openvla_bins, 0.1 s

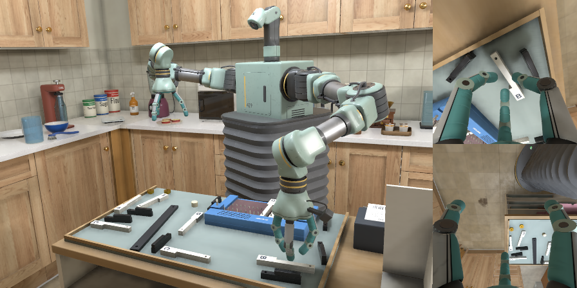R -206 -122 1528, 4 97 23, 56 17 -81, 142, tips 0 -82 147, 71 41 147, -71 41 147. L 177 245 870, 4 97 23, -36 23 -91, 30, tips 0 23 147, 20 -12 146, -20 -11 147. Base. Camera 505, -4 -97 -23

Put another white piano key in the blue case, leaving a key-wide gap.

128 128 128 128 128 128 255 128 128 128 128 128 128 128 128 128 128 130 129 128 128 128 54 128 128 128 128 128 128 128 128 128 128 128 128
